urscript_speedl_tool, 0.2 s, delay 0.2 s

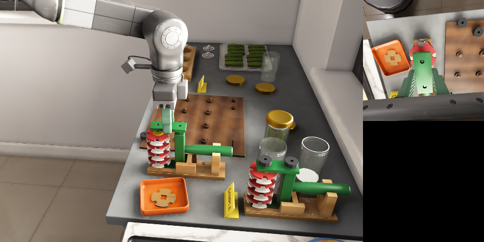R -36 449 667, 0 100 0, 11 0 99, 31. Base. Camera 596, 0 55 83, 100 1 0

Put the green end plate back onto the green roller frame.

speedl(in_tool([0.001, 0.003, 0.021, 0.00, 0.00, 0.00]), a=5)
rq_move(207)
set_base([0.000, 0.000, 0.00])
